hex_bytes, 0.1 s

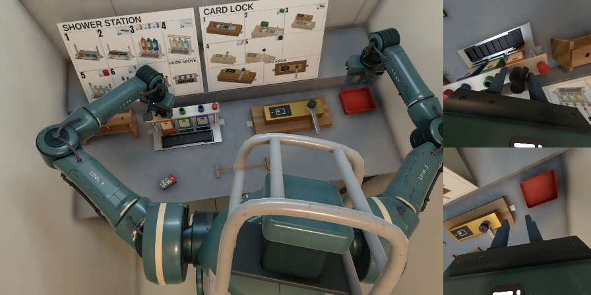R 455 898 574, 0 100 1, 100 0 1, 34. L -203 941 479, 1 100 0, -92 1 39, 44. Base. Camera 1089, 0 94 35, 100 0 0

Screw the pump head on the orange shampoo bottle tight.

800800800800800800B0D7FF7FE74D8007FF7E69A0800800800
